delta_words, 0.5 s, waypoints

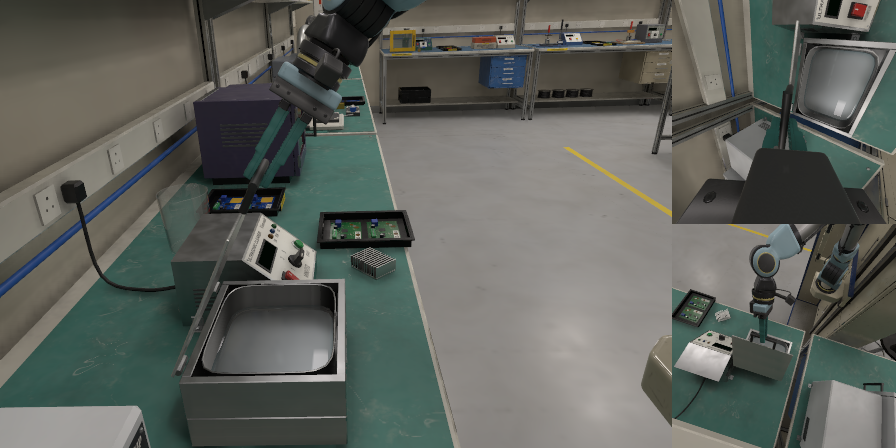R -105 194 606, -55 82 -16, 83 55 -1, 12. Camera 1395, -1 40 91, 100 3 0

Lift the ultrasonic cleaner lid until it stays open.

R left 97 up 23 away 3 ccw 1 tipleft 1 close 12
